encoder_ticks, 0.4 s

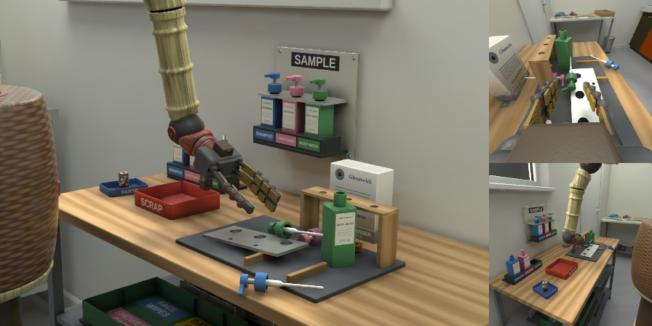R joints -19 58 32 78 99 -66 -12, 607 -70 90, 23 -88 -43, -97 -25 0, 57. Torso joints 420. Base. Camera -69 -1326 517, 44 87 -23, 89 -45 1
1837,2706,2415,2940,3175,1296,1912,57,420,0,0,2048

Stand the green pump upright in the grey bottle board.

1864,2713,2417,2936,3151,1308,1910,57,420,0,0,2048
